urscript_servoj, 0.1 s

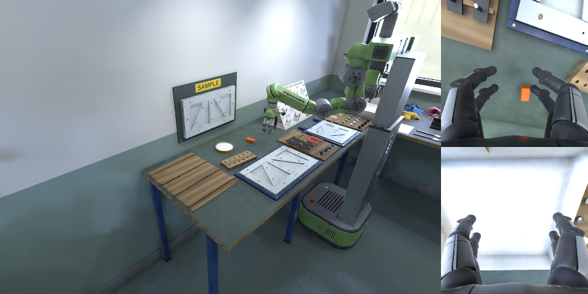R joints 80 -19 88 45 116 152 -54, 150 -601 129, 0 0 -100, 0 100 0, 126, tips 18 -74 147, 18 74 147, -18 74 147, -18 -74 147. L joints 37 -19 82 51 117 152 4, 406 441 113, 0 0 -100, -25 97 0, 60, tips 18 38 147, 18 -38 147, -18 -38 147, -18 38 147. Torso joints 688. Base. Camera -385 1633 809, 62 -59 -51, -69 -72 0
servoj([1.4017, -0.3241, 1.5286, 0.7912, 2.0294, 2.6567, -0.9426]) # right
rq_move(0) # right
set_thumb([0.018, -0.074, 0.147]) # right
set_index([0.018, 0.074, 0.147]) # right
set_middle([-0.018, 0.074, 0.147]) # right
set_ring([-0.018, -0.074, 0.147]) # right
servoj([0.6441, -0.3268, 1.4338, 0.8902, 2.0368, 2.6502, 0.0707]) # left
rq_move(134) # left
set_thumb([0.018, 0.038, 0.147]) # left
set_index([0.018, -0.038, 0.147]) # left
set_middle([-0.018, -0.038, 0.147]) # left
set_ring([-0.018, 0.038, 0.147]) # left
set_torso([0.688])
set_base([0.000, 0.000, 0.0000])

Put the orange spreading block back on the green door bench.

halt
